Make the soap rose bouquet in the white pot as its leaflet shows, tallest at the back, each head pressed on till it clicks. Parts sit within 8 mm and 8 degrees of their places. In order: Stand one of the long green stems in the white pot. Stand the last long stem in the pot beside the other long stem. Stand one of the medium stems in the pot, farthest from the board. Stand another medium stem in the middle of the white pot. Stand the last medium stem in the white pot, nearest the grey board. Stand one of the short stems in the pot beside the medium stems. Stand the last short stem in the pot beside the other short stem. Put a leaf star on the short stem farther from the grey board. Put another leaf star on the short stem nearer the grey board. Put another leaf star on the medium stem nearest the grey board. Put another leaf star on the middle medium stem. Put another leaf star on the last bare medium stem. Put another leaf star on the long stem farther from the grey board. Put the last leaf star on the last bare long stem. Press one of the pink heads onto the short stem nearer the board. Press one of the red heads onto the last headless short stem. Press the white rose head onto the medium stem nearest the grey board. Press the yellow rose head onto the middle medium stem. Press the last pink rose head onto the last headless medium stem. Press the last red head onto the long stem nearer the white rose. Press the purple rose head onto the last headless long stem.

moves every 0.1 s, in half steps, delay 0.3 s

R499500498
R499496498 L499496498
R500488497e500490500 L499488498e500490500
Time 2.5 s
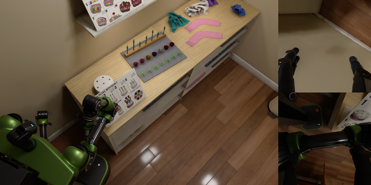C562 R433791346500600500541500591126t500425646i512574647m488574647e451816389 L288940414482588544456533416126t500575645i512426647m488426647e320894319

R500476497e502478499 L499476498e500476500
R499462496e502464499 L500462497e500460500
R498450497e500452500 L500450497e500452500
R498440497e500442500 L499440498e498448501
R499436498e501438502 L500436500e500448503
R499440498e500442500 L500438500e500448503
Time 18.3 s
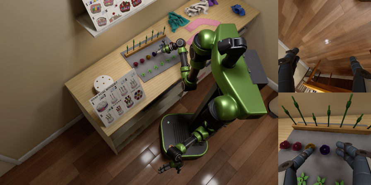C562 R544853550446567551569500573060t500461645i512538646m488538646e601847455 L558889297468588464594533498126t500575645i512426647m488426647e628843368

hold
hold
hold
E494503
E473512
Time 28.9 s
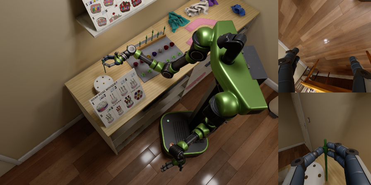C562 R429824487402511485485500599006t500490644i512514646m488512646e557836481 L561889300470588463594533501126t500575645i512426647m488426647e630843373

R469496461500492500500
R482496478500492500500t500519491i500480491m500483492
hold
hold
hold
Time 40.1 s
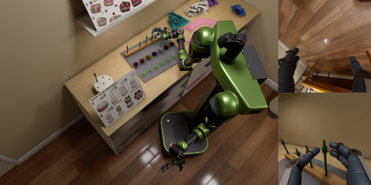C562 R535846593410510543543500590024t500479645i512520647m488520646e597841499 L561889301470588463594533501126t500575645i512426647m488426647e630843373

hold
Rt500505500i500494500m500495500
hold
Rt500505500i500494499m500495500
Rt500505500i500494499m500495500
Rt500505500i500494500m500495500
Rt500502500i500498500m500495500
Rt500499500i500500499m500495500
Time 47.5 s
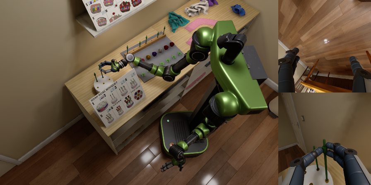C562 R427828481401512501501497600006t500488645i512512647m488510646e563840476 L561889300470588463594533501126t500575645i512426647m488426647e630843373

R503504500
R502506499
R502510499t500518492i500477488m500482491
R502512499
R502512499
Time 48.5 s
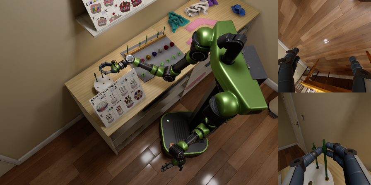C562 R427832481401512501501497600006t500487645i512511646m488510646e564840475 L561889300470588463594533501126t500575645i512426647m488426647e630843373

R502512499
R502512499
R502512499
R502514499
R503514500
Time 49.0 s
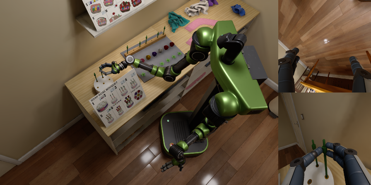C562 R427834481401512501501497600006t500487645i512511646m488510646e565840475 L561889300470588463594533501126t500575645i512426647m488426647e630843373

R503512500
R503510500
R502506499
R502504499
hold
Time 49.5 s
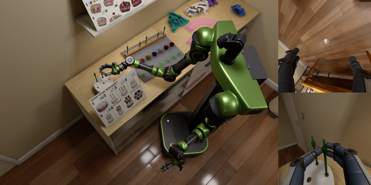C562 R427838481401512501501497600006t500487645i512511646m488510646e565841475 L561889300470588463594533501126t500575645i512426647m488426647e630843373

hold
Rt500515494i500483492m500487495
Rt500505498i500494497m500496498
Rt500499500i500501500m500501500
Rt500498500i500502500m500502500
Rt500497500i500503500m500503500
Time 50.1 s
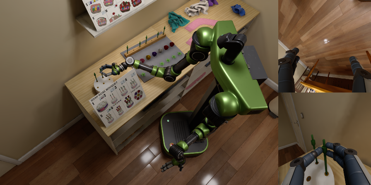C562 R427838481401512501501497600006t500487645i512511646m488510646e565841475 L561889300470588463594533501126t500575645i512426647m488426647e630843373

Rt500496500i500504500m500504500
Rt500493500i500507500m500508500
Rt500495500
Ri500504500
Ri500501500
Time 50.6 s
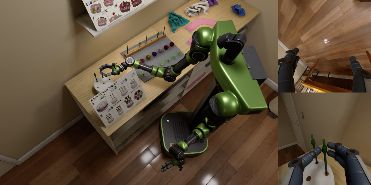C562 R427839481401512501501497600017t500481645i512517647m488515646e565841475 L561889300470588463594533501126t500575645i512426647m488426647e630843373

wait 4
R504496499
R522494499
R540492501
R558492512
R568490530501502502500
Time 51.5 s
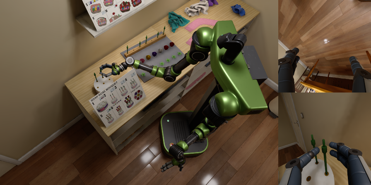C562 R427838481401512501501497600025t500478645i512520647m488520646e565841475 L561889300470588463594533501126t500575645i512426647m488426647e630843373

R575492557500504503500
R577494580498506501500
R577494597498508501500
R578494604498508501500
R579494606498508501500
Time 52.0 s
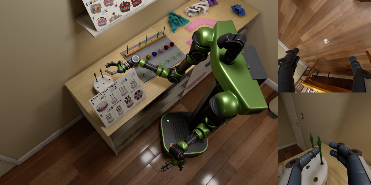C562 R440837487401512503502497600025t500478645i512520647m488520646e574844474 L561889300470588463594533501126t500575645i512426647m488426647e630843373

R579494606498508501500
R579494606
R577496607500508500500
R577498607500508500500
R576500605498508501500
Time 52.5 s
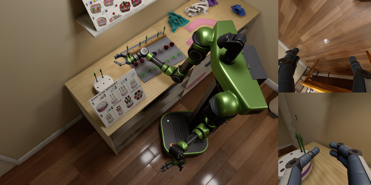C562 R458836512401511508508498600025t500478645i512520647m488520646e584846476 L561889300470588463594533501126t500575645i512426647m488426647e630843373

R576502608498508501500
R571504609498508501500
R563510605498508501500
R552514596498508501500
R536520577
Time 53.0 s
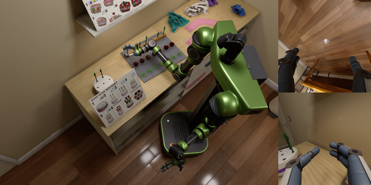C562 R474836535402511513513499599025t500478645i512520647m488520646e586845480 L561889300470588463594533501126t500575645i512426647m488426647e630843373

R521520556500506500500
R507516534
R502512516500504500500
R500504507
hold
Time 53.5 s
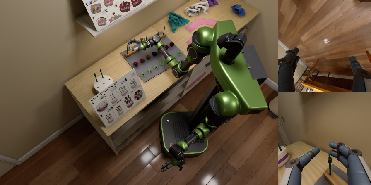C562 R481840551402511517517500598025t500478645i512520647m488520646e585844487 L561889300470588463594533501126t500575645i512426647m488426647e630843373

hold
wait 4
R502514499
R502530499
R500548500
R496554501
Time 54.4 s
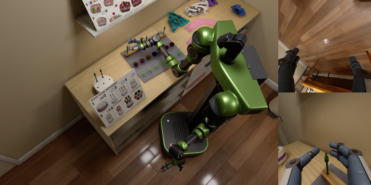C562 R481841552402511518518500598025t500478645i512520647m488520646e585844487 L561889300470588463594533501126t500575645i512426647m488426647e630843373

R488550504
R481540504
R484522502
R493510500
hold
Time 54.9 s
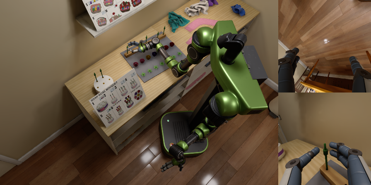C562 R479851553402510518518500598025t500478645i512520647m488520646e584843488 L561889300470588463594533501126t500575645i512426647m488426647e630843373

R502498499
R502498499
hold
Rt500505500i500495500m500496500
hold
Rt500505500i500495500m500496500
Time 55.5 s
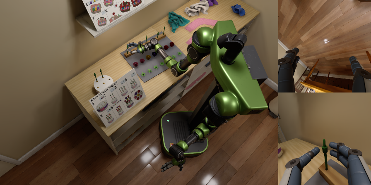C562 R477854553402510518518500598025t500478645i512520647m488520646e583843489 L561889300470588463594533501126t500575645i512426647m488426647e630843373

Rt500505500i500495500m500496500
Rt500505500i500495500m500496500
Rt500505500i500495500m500496500
Rt500499500i500499500m500496500
Rm500496500
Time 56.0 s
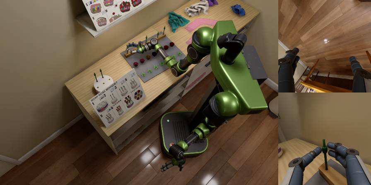C562 R477854553402511518518500598012t500485646i512514647m488515646e583843489 L561889300470588463594533501126t500575645i512426647m488426647e630843373

Rt500499499m500495500
Rm500495500
Rt500506498i500495498m500497499
Rt500514495i500489496m500493496
Rt500518492i500486494m500489494
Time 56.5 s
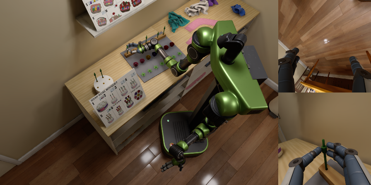C562 R477854553402511518518500598011t500484646i512513647m488511647e583843489 L561889300470588463594533501126t500575645i512426647m488426647e630843373

Rt500516493
Rm500488495
hold
R502494499
R502480499
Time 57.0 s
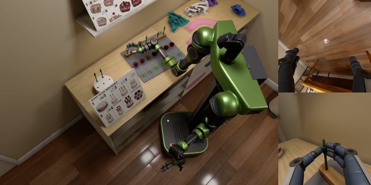C562 R477854553402511518518500598007t500487645i512512647m488510646e583843489 L561889300470588463594533501126t500575645i512426647m488426647e630843373

R502462499
R503444498
R502436496
R495438484500496500500
R485446466500492500500
R469458436500486500500
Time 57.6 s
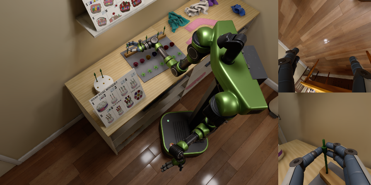C562 R477847553402511518518500598007t500487645i512512646m488510646e583843489 L561889300470588463594533501126t500575645i512426647m488426647e630843373

R454470410500482500500
R445478389501478502500
R442480382501478502500
R441480380500478500500
R441482380500476500500t500514494i500486494m500488494
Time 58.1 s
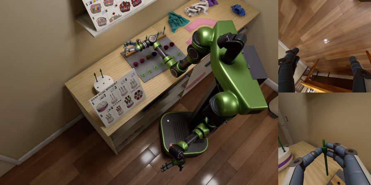C562 R470838539401511509509500600007t500487645i512512646m488510646e582843486 L561889300470588463594533501126t500575645i512426647m488426647e630843373

R438482380500476500500t500515494i500485494m500487494
R438484380500476500500t500514494i500486494m500488494
R438484380500478500500
R438484380500478500500t500515493i500486494m500487494
R439484381498476501500t500514494m500488495
